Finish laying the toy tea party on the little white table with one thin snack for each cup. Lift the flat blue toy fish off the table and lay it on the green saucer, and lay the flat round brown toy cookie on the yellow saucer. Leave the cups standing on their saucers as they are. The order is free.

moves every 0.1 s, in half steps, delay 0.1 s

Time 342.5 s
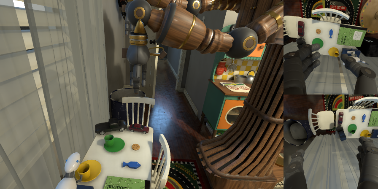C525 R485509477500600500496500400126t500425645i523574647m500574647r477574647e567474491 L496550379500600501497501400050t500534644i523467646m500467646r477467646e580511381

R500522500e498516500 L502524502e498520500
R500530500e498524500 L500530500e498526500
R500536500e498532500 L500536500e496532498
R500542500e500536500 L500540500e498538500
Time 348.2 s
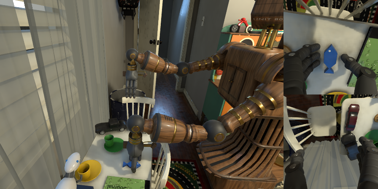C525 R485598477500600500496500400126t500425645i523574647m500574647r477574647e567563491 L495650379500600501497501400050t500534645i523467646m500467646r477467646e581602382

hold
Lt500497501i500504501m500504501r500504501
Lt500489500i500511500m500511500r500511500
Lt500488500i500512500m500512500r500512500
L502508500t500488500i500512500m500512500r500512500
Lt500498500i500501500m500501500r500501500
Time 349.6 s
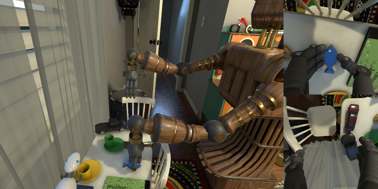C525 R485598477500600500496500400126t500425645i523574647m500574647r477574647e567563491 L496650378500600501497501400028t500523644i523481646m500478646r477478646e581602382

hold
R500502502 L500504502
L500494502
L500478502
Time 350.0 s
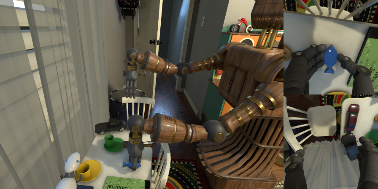C525 R485598477500600500496500400126t500425645i523574647m500574647r477574647e567563491 L496650379500600501496501400028t500523644i523481646m500478646r477478646e581602382

L496456504502502500500m500506499r500505499
L493444511500506502500t500496499i500499500m500504499r500503499
L481448532501514506500
L467458557501524508500
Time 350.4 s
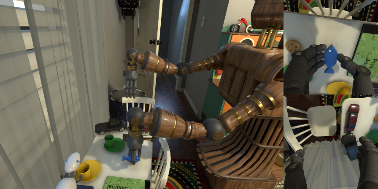C525 R485598477500600500496500400126t500425645i523574647m500574647r477574647e567563491 L493639382498600501491501400028t500523645i523481646m500478647r477478646e578600384

L461476568501530510500
L461492568503532512500
L462500566505530514500
L462500564505528512500
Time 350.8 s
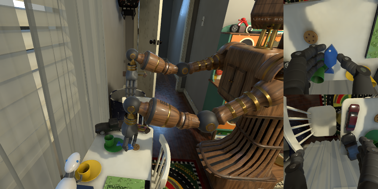C525 R485598477500600500496500400126t500425645i523574647m500574647r477574647e567563491 L485636395491600504471501404029t500523645i523480646m500477647r477478646e575596390

R500502500 L466498560503526510500
L471500551503522510500t500495499i500501500m500505499
L474502543505518508500t500496499
L478500538505512506500
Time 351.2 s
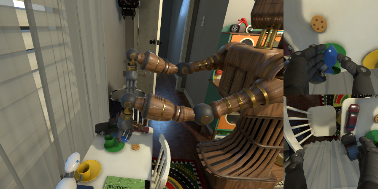C525 R485598477500600500496500400126t500425645i523574647m500574647r477574647e567563491 L477635409485598510452501412028t500524645i523481646m500478647r477478646e570588397

L483500532502508504500t500495499
R502500500 L486498525500506504500t500496499i500499500m500504499r500503500
L491500513500504502500
hold
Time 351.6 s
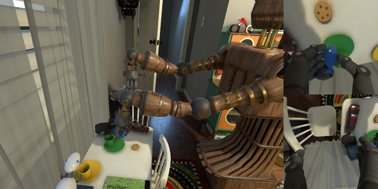C525 R486598477500600500496500400126t500425645i523574647m500574647r477574647e567563491 L474635415484598511448501415029t500524645i523481646m500478647r477478646e569585400

R500502500
L500500498
L500502498
R500502500 L500516500
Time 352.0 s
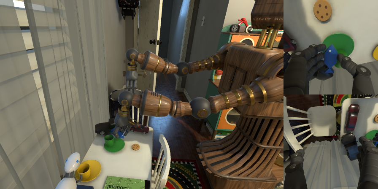C525 R485598477500600500496500400126t500425645i523574647m500574647r477574647e567563491 L473635414484598511447501415029t500524645i523480646m500478647r477478647e568584400

L500528500
R502502502 L502534502
R502502502 L502534502
L500532502
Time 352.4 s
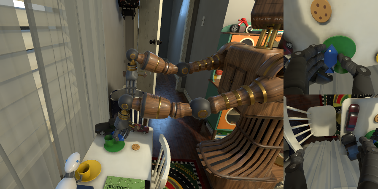C525 R485598477500600500496500400126t500425645i523574647m500574647r477574647e567563491 L474641414484598511447501415029t500524645i523480646m500478647r477478647e568584400

L498526500
L500520500
L500516500
hold
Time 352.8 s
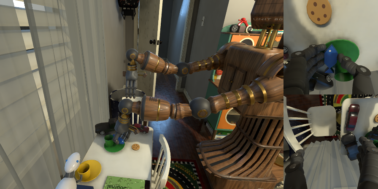C525 R485598477500600500496500400126t500425645i523574647m500574647r477574647e567563491 L474646414484598511447501415029t500524645i523480646m500478647r477478647e568584400

hold
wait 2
Lt500497499m500503499
L500500500t500499500m500501500r500501500
L500498500t500501500i500499500m500499500r500499500
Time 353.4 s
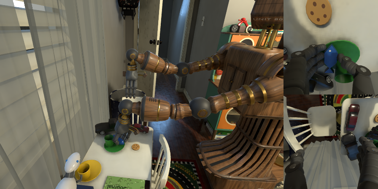C525 R485598477500600500496500400126t500425645i523574647m500574647r477574647e567563491 L474646414484598511447501415029t500524645i523480646m500478647r477478647e568584400

L500496500t500502500i500497500m500498500r500498500
L500486500t500503500i500496500m500496500r500496500
L502472500t500504500i500495500m500496500r500495500
L510458497500498498500t500512500i500487501m500489500r500488500
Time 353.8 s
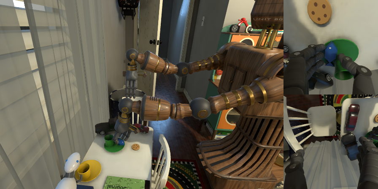C525 R485598477500600500496500400126t500425645i523574647m500574647r477574647e567563491 L474643414484598511447501415035t500527645i523477646m500474647r477474647e569585400

L522452494498496496500t500514500i500484501m500487500r500486500
L541466490495492490500m500489500
L559488486492488485500
L561506484490486485500
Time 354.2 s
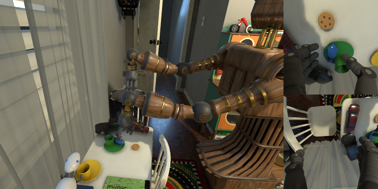C525 R485598477500600500496500400126t500425645i523574647m500574647r477574647e567563491 L481635413488599508451501413059t500539645i523462647m500462647r477462647e571590400

L553518485490486485500
L545522488495490486500
L537522488495492490500
L529522491497494492500
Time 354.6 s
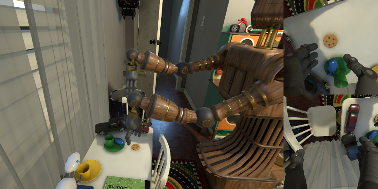C525 R485598477500600500496500400126t500425645i523574647m500574647r477574647e567563491 L492638410497600503460501409062t500540645i523461647m500461647r477461647e577597401

L522520496497496494500
L510512497
hold
hold
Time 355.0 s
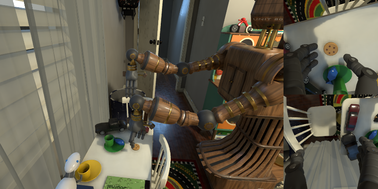C525 R485598477500600500496500400126t500425645i523574647m500574647r477574647e567563491 L496641409500600501462501408062t500540645i523461647m500461647r477461647e580601401

L500518500
L500534500
L502540500
L500534500
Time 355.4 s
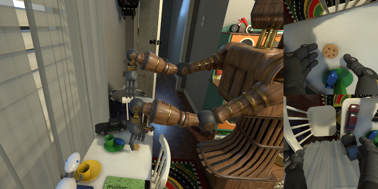C525 R485598477500600500496500400126t500425645i523574647m500574647r477574647e567563491 L496646408501600501462501407062t500540645i523461647m500461647r477461647e580601401

R500502502 L500528500
L498520502
L500512502
R500502500
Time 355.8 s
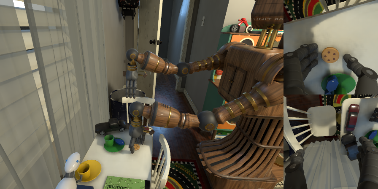C525 R486598477500600500496500400126t500425645i523574647m500574647r477574647e567563491 L496650409500600501462501408062t500541645i523461647m500461647r477461647e581602401

Li500499500r500499500
hold
Lt500496500i500504500m500504500r500504500
R500502498 L500510500t500488500i500512500m500512500r500512500
hold
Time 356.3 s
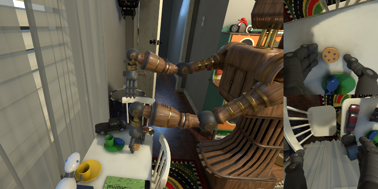C525 R485598477500600500496500400126t500425645i523574647m500574647r477574647e567563491 L496650409500600501462501408061t500540645i523462647m500462647r477462647e580602401

Lt500488500i500512500m500512500r500512500
Lt500488500i500512500m500512500r500512500
Li500512500m500509500r500513500
Lt500498499i500500499m500502499r500500499
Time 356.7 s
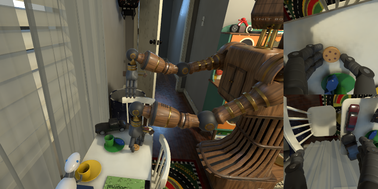C525 R485598477500600500496500400126t500425645i523574647m500574647r477574647e567563491 L495650409500600501462500408042t500532645i523475647m500472647r477475647e580602401

Lt500495498i500498499m500503498r500498499
hold
Lm500504499
Lt500496499
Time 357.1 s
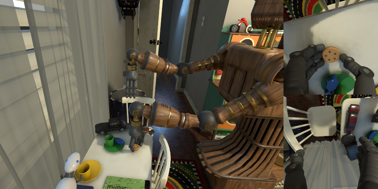C525 R485598477500600500496500400126t500425645i523574647m500574647r477574647e567563491 L495650408500600500462500408042t500531645i523477646m500471646r477478646e580602401

hold
hold
L502498500
R500502500 L502482500
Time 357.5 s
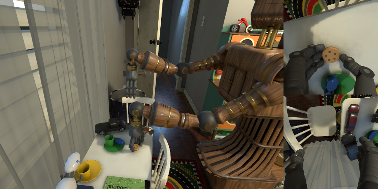C525 R485598477500600500496500400126t500425645i523574647m500574647r477574647e567563491 L495650409500600500462500408042t500531645i523477646m500471646r477478646e580602401

L496462496502498500500m500505499
L487448489502496504500
L469444475503490510500
L454448462505486514500
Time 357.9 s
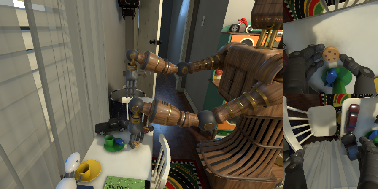C525 R485598477500600500496500400126t500425645i523574647m500574647r477574647e567563491 L494641407498600502464501407042t500531645i523477646m500471647r477478646e578599399

L441456456508482517500
L437466452506478520500
L437472452506476523500
L437472454504478524500
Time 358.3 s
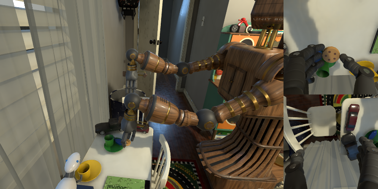C525 R485598477500600500496500400126t500425645i523574647m500574647r477574647e567563491 L480632397484599505478501402042t500531645i523477646m500471647r477478646e573593391

L439474454504478524500
L439474456502478524500
L444478457500480522500
L448476459500482520500
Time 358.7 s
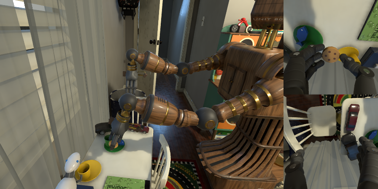C525 R485598477500600500496500400126t500425645i523574647m500574647r477574647e567563491 L466626386466594503495501400042t500531645i523477646m500471647r477478646e570588386

L454480464500486516500
L459482470499490512500
L463484473501492510500
L470488477501492508500
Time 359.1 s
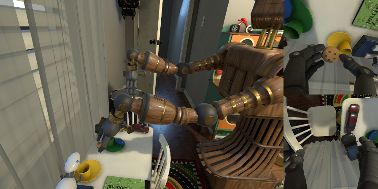C525 R485598477500600500496500400126t500425645i523574647m500574647r477574647e567563491 L456621378457590499505501400042t500531645i523477646m500471647r477478646e566580383

L474490480
L481492486
L489496493
L498500498
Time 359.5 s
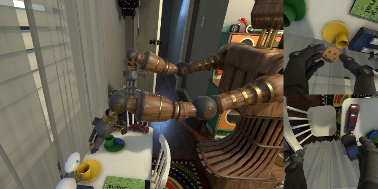C525 R485598477500600500496500400126t500425645i523574647m500574647r477574647e567563491 L451619375454589498508501400042t500531645i523477646m500471647r477478646e564573383

hold
hold
R500502500 L500502500
R500510500e500504500 L500510500e500510500
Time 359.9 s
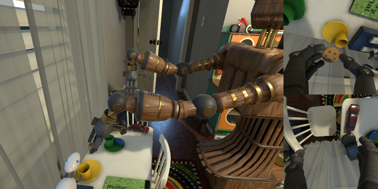C525 R485598477500600500496500400126t500425645i523574647m500574647r477574647e567563491 L451619374454589498508501400042t500531645i523477646m500471647r477478646e563572382

R500524500e500520500 L500526500e500526500
R500542500e500536500 L500542500e500540500
R502550500e500544500 L500550500e500546500
R502556500e502548500 L500556500e500546500
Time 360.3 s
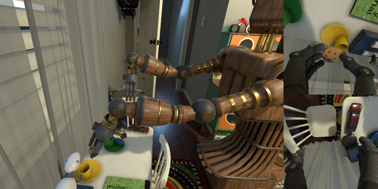C525 R485606477500600500496500400126t500425645i523574647m500574647r477574647e567571491 L451627374454589498508501400042t500531645i523477646m500471647r477478646e564580382

R500556502e500546500 L498556502e500542502
R500550502e500542502 L498548502e498540502
R500544502e500540500 L498542502e500540502
R500540500e498538500 L500540502e500542502
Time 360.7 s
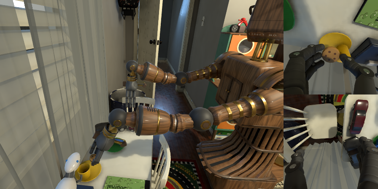C525 R485616477500600500496500400126t500425645i523574647m500574647r477574647e567580491 L451637374454589498507501400042t500531645i523477646m500471647r477478646e563587382

R500532500e498532500 L500532500e500542500
R502516500 L500516498e502522500
R502502498 L502502496e502506498
hold
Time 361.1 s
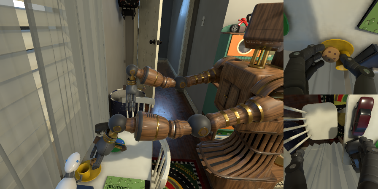C525 R485621477500600500496500400126t500425645i523574647m500574647r477574647e567587491 L451641374454589498507501400042t500531645i523477646m500471647r477478646e563595382

L502504500
R500506500
hold
L500510500
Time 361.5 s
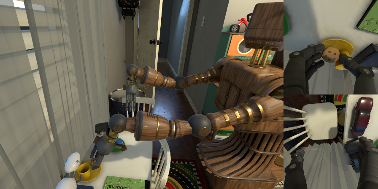C525 R485622477500600500496500400126t500425645i523574647m500574647r477574647e567587491 L451642374454589498508501400042t500531645i523477646m500471647r477478646e563596382

L500520500498500500500
L500522500
L502518500500498500500
L502512500
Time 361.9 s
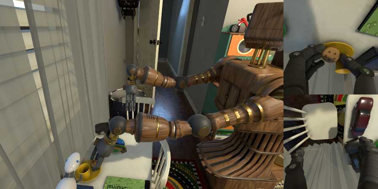C525 R485621477500600500496500400126t500425645i523574647m500574647r477574647e567587491 L451646374454589497508501400042t500531645i523477646m500471647r477478646e563596383

hold
L500502500
hold
R500502500 L500502500t500497500
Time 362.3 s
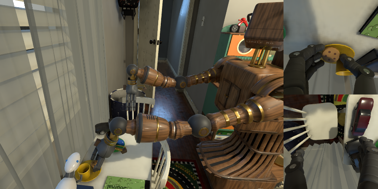C525 R486621477500600500496500400126t500425645i523574647m500574647r477574647e567587491 L451646375454589497508501400042t500531645i523477646m500471647r477478646e564596383

R498502498 L500502496t500499500m500502500
L500500496t500501500m500499500
R500502498 L500498498t500502500i500498500m500498500r500498500
L500496502t500503500i500496500m500497500r500496500
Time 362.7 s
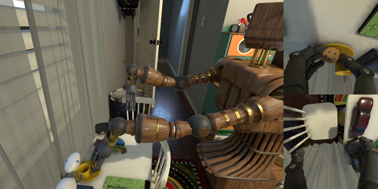C525 R485621477500600500496500400126t500425645i523574647m500574647r477574647e567586491 L451646374454589497508501400044t500532645i523477646m500470647r477478646e563596383

L500488502t500507500i500488500m500493500r500488500
R502502502 L500478504t500511500i500484500m500490500r500484500
L504462504t500508500r500486500
L509450507
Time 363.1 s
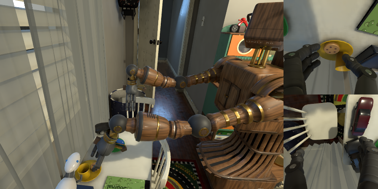C525 R485622477500600500496500400126t500425645i523574647m500574647r477574647e567587491 L452640374454589497508501400061t500540645i523462646m500461647r477463646e564597383

R500500500 L519446514
L532444523t500502500
L539450528i500499501
L541458530t500501500
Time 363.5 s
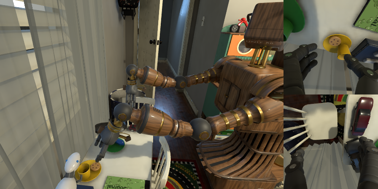C525 R485621477500600500496500400126t500425645i523574647m500574647r477574647e567587491 L457629378454589497508501400065t500542645i523460646m500460647r477459646e565601384

L539464528
L535468525
L530472523
L526478520
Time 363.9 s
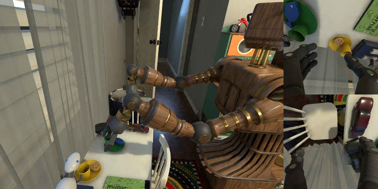C525 R485621477500600500496500400126t500425645i523574647m500574647r477574647e567586491 L466620385454589497508501400065t500542645i523459647m500460647r477459646e569609387

L522482516
L517486512
L511492507
hold
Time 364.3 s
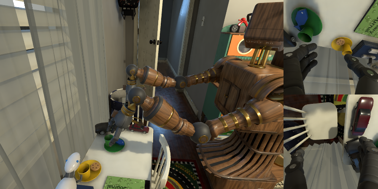C525 R485622477500600500496500400126t500425645i523574647m500574647r477574647e567586491 L469617388454589497508501400065t500542645i523459647m500460647r477459646e569610389

R502500500 L502500500
hold
hold
hold
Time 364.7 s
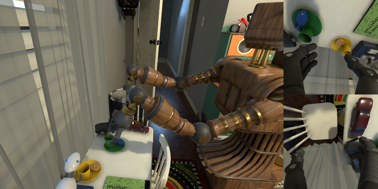C525 R485621477500600500496500400126t500425645i523574647m500574647r477574647e567587491 L470617387454589497509501400065t500542645i523459647m500460647r477459646e570610389

L498500504
L496500504
hold
L500502500
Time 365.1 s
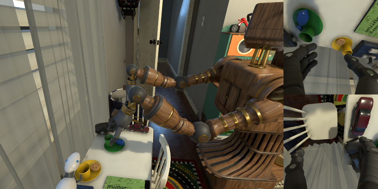C525 R485621477500600500496500400126t500425645i523574647m500574647r477574647e567587491 L469617388454589497508501400065t500542645i523459647m500460647r477459646e569610389

L502502498
hold
hold
L500502500
hold
R500502500
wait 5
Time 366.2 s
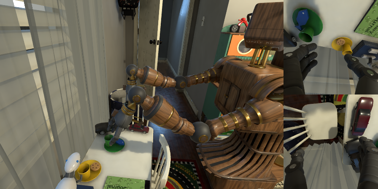C525 R485621477500600500496500400126t500425645i523574647m500574647r477574647e567587491 L469617388454589497508501400065t500542645i523459647m500460647r477459646e569610389

hold
hold
hold
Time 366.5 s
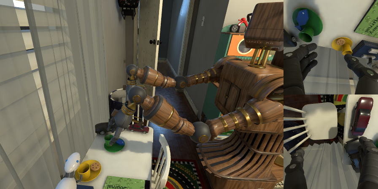C525 R485621477500600500496500400126t500425645i523574647m500574647r477574647e567587491 L469617388454589497508501400065t500542645i523459647m500460647r477459646e569610389

hold
hold
R502500500
hold
L500502498
R500502498
hold
hold
R500502500
hold
R500502502 L500502502
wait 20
R500500500 L500500500
R500502502 L498502502
hold
hold
hold
hold
L502502500
L502502498
hold
hold
hold
hold
hold
hold
hold
hold
hold
hold
hold
hold
hold
hold
hold
L502500500
hold
R500502500 L500502500
R498502498 L500502498
hold
hold
L500502500
hold
L500502502
hold
hold
hold
hold
hold
hold
hold
hold
hold
hold
hold
hold
hold
hold
hold
hold
hold
hold
R502500500
hold
L500502502
hold
hold
L500502500
hold
hold
L502500498
hold
hold
L500502500
R500502500
hold
hold
hold
hold
hold
hold
hold
hold
hold
hold
hold
hold
hold
R502500500
hold
R500502500 L500504500
R498502498 L500502498
hold
hold
L500502500
R502502500
R502502502 L500502502
hold
hold
hold
hold
R500502500
hold
hold
hold
hold
hold
hold
hold
hold
hold
hold
hold
hold
R502500500
hold
R500502500 L500502500
R500502502 L498502502
done
